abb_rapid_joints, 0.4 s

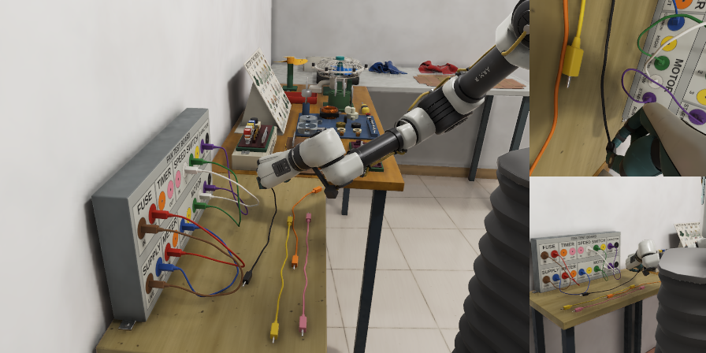R joints -19 46 93 -14 -54 7, 333 -619 51, -15 -82 -55, 97 -2 -23, 1, tips 15 35 124, 16 57 125, 7 44 63, -10 41 57, -22 41 51. Torso joints 396. Base. Camera 752 303 532, -37 -83 -42, -91 41 0
MoveAbsJ [-19.2,46.1,93.0,-14.0,-53.5,7.1], vmax, fine, tool0;
g_MoveTo 0.7;
Set_thumb [15.4,35.1,124.1];
Set_index [15.9,57.4,125.3];
Set_middle [6.7,44.3,63.3];
Set_ring [-9.6,41.1,56.5];
Set_little [-21.7,41.3,51.1];
Set_torso [396.1];
Set_base [0.0,0.0,0.0];

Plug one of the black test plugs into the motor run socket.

MoveAbsJ [-24.8,55.4,92.9,-2.9,-40.0,-6.1], vmax, fine, tool0;
g_MoveTo 0.0;
Set_thumb [16.4,45.5,121.1];
Set_index [18.2,47.1,122.0];
Set_middle [6.7,45.3,62.3];
Set_ring [-10.6,43.1,55.5];
Set_little [-21.4,41.3,50.8];
